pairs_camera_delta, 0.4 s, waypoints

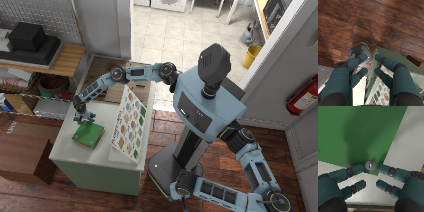R -492 101 1416, -9 56 83, -100 -8 -6, 22, tips 19 -19 109, 19 19 109, -19 18 109, -19 -18 109. L 80 396 941, -9 55 83, -98 9 -17, 15, tips 18 15 131, 19 -16 131, -19 -15 131, -19 16 131. Base. Camera 2142, 9 -55 -83

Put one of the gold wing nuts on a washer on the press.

R: position x=+11 y=-17 z=-30 rotation rx=-0.4 ry=+2.8 rz=+4.1 grip=-1 thumb thumb_x=+0 thumb_y=+0 thumb_z=+0 index index_x=+0 index_y=+0 index_z=+0 middle middle_x=+0 middle_y=+1 middle_z=+0 ring ring_x=+0 ring_y=-1 ring_z=+0 | L: position x=+0 y=+0 z=+0 grip=+1 thumb thumb_x=+0 thumb_y=+0 thumb_z=+0 middle middle_x=+0 middle_y=+0 middle_z=+0 ring ring_x=+0 ring_y=+0 ring_z=+0 | base forward=+0 left=+0 turn_left=+0.0
